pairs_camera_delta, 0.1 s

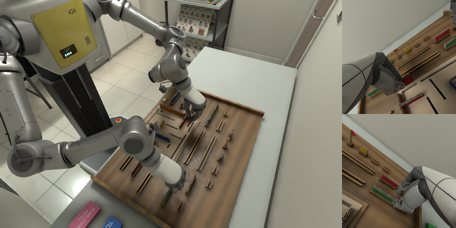R 8 231 625, 3 65 76, 86 36 -35, 7, tips 16 34 134, 17 67 135, 7 47 80, -11 43 71. L 89 15 777, -3 66 75, -87 -39 31, 0, tips 17 -42 134, 18 -59 136, 7 -49 68, -11 -47 60. Base. Camera 698, -3 -65 -76

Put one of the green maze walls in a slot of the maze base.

R: position x=+0 y=+0 z=+0 grip=-1 thumb thumb_x=+0 thumb_y=+0 thumb_z=+0 index index_x=+0 index_y=+0 index_z=+0 middle middle_x=+0 middle_y=+0 middle_z=-1 ring ring_x=+0 ring_y=+0 ring_z=+0 | L: position x=+0 y=+0 z=+0 thumb thumb_x=+1 thumb_y=-10 thumb_z=-3 index index_x=+2 index_y=+13 index_z=-5 middle middle_x=+0 middle_y=+1 middle_z=+0 ring ring_x=+0 ring_y=+1 ring_z=+0 | base forward=+0 left=+0 turn_left=+0.0
